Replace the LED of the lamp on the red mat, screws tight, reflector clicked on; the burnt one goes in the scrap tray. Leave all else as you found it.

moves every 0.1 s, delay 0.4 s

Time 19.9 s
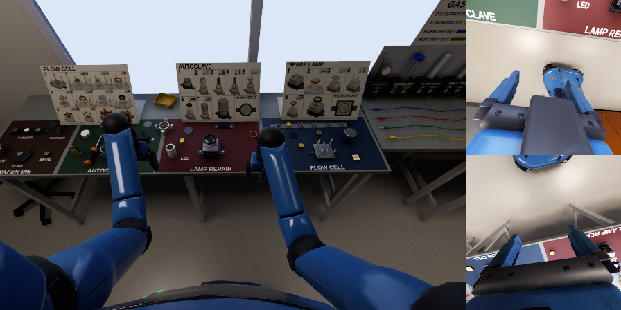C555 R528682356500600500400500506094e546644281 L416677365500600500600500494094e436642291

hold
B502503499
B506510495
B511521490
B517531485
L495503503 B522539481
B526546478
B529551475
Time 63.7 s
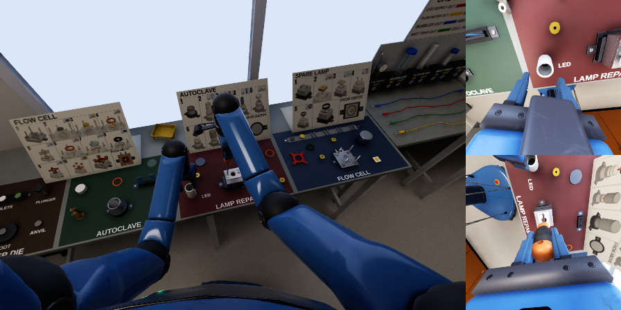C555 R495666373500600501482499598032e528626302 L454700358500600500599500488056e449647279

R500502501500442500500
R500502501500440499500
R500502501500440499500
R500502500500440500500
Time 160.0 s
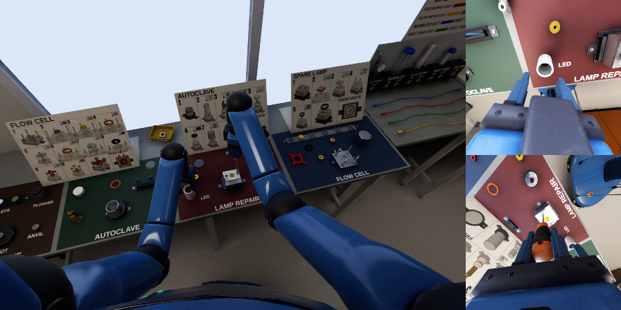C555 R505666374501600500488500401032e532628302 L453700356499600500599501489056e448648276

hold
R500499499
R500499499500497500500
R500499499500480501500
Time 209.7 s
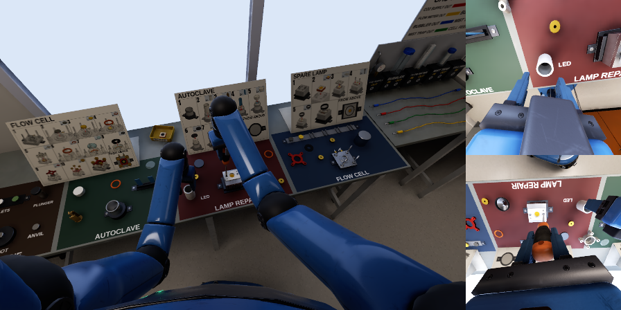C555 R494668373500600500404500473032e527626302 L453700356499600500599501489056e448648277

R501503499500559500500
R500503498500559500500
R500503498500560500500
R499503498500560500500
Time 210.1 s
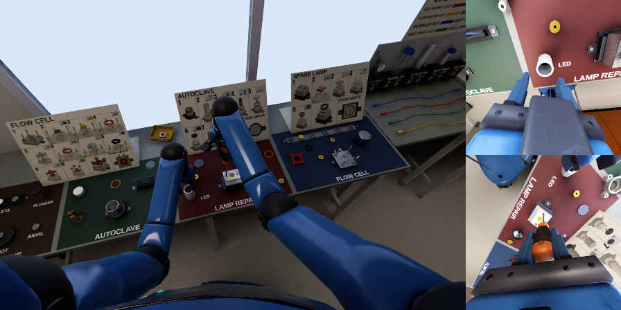C555 R495668372500600500419500559032e528627302 L453700356499600500599501489056e448648277

R499503498500560500500
R499503498500559500500
R499503499500554500500
R499499500500530500500
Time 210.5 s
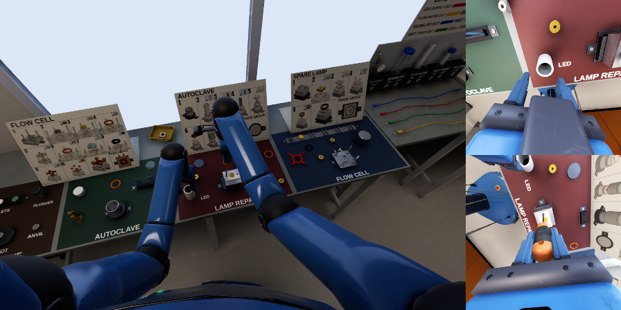C555 R495668371500600500495500600032e528628301 L453700356499600500599501489056e448648277

R500495500500501500500
R500494501500471500500
R501496501500451500500
R501498500500443500500
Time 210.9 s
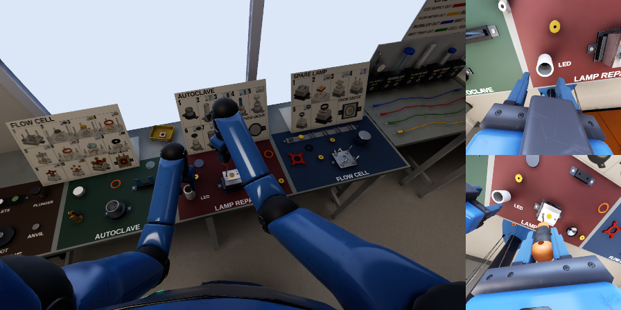C555 R494668371500600500573500569032e528628301 L453700356499600500599501489056e448648277

R501499501500442500500
R501499502500442500500
R500499502500442500500
R499500502500441500500
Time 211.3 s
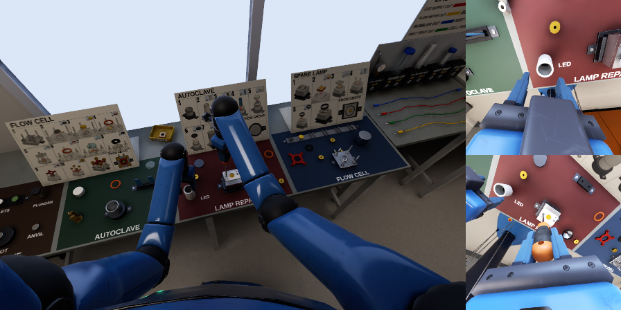C555 R494667371500600500546500589032e528628301 L453700356499600500599501489056e448648276

R499500502500441500500
R499499501500441501500
R498499500500441501500
R498500500500442500500
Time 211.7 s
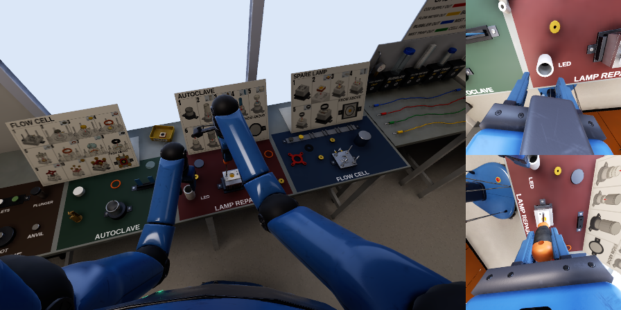C555 R495667372500600500460500592032e528627301 L453700356499600500599501489056e448648276

R498500500500442500500
R498499500500441500500
R498499499500441500500
R498500499500441500500
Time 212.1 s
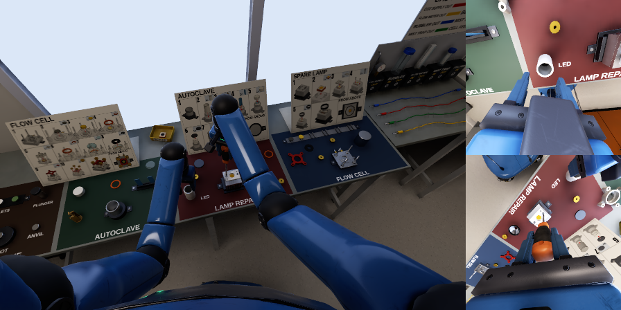C555 R494667372500600500403500525032e528627302 L453700356499600500599501489056e448648276

R499500499500442500500
R499499498501442500500
R499499497501441500500
R500500497500441500500
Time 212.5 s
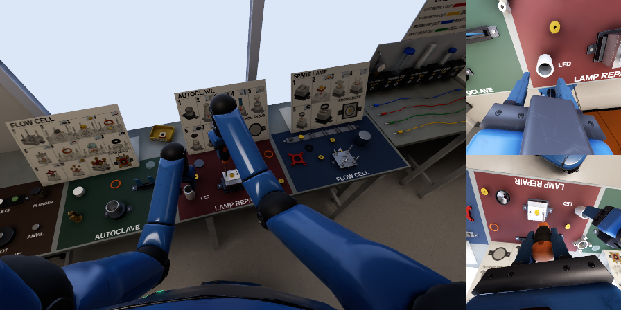C555 R493667372500600500420500440032e527626302 L453700356499600500599501489056e448648276

R500499498500445500500
R500499499500467500500
R500500500500489500500
R500500500500498500500
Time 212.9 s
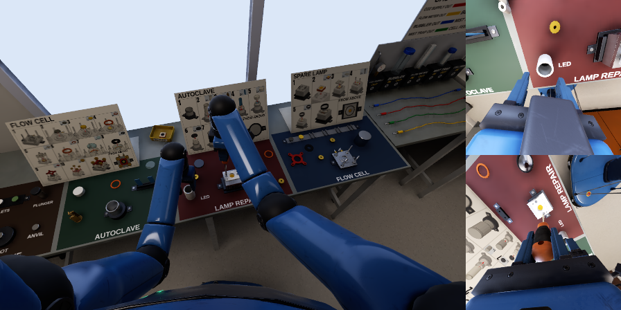C555 R493667372500600500497500400032e527627301 L453700356499600500599501489056e448648276

hold
R501499499500497500500
R501499499500480500500
R501499498500465500500
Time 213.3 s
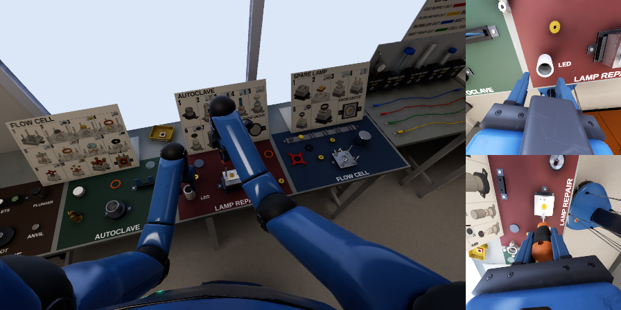C555 R493667371500600500547500412032e527627301 L453700356499600500599501489056e448648276

R501503498500474500500
R500507499500495500500
R499506501500524500500
R499503502500547500500
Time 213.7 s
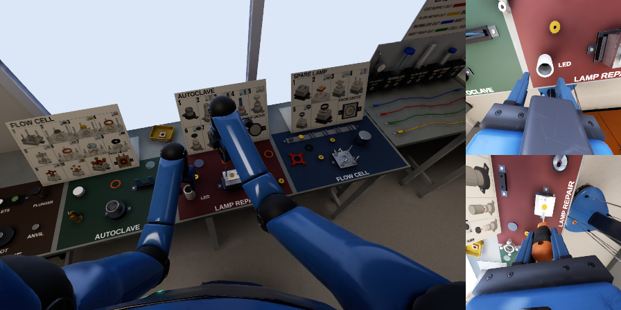C555 R493667371500600500559500419032e527627301 L453700356499600500599501489056e448648276

R500502502500557500500
R500502502500559500500
R501502502500560500500
R501502502500560500500
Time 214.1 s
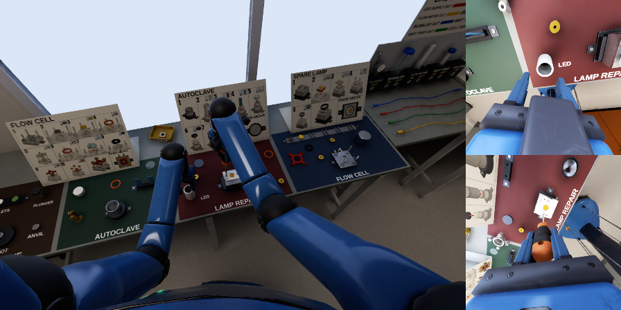C555 R493668371500600500564500423032e527627301 L453700356499600500599501489056e448648277

R502502501500560500500
R502502501500560500500
R502502501500561500500
R502502500500561500500
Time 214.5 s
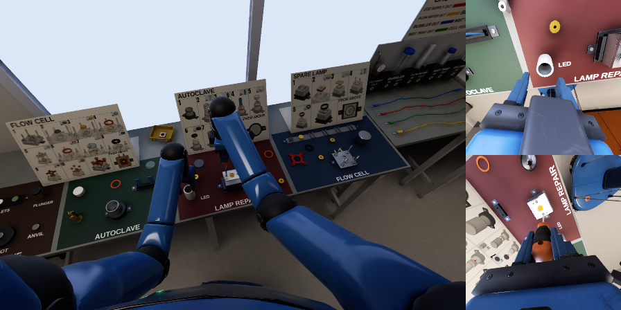C555 R493668372500600500483500401032e527627302 L453700356499600500599501489056e448648276

R502502500500561500500
R502502500500557500500
R502502500500536500500
R501502500500515500500
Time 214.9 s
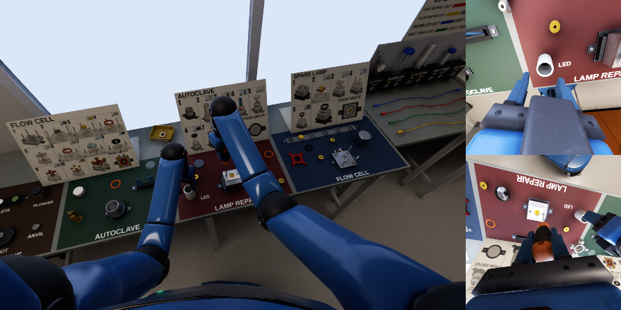C555 R493668372500600500413500451032e527627302 L453700356499600500599501489056e448648277

hold
hold
R501494500500505501500 L503496503498495498500
R501487500499507502500 L508491505496490496500
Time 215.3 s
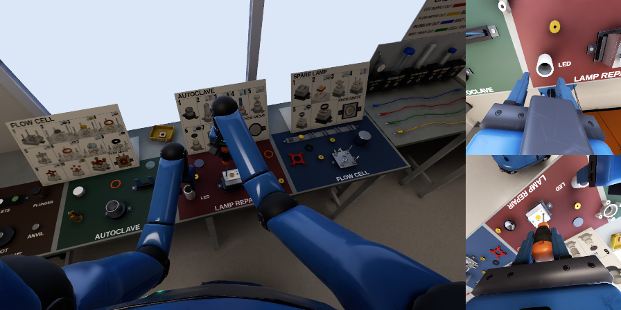C555 R494668372500600500402500520032e528627302 L453700356499600500599501489056e448648277

R503484502495514506500 L515485509493483494500
R505482503492522510500 L520479510491476492497
R506483502490528514500 L524473512489472490500
R505484502489531516500 L526471513488470489500
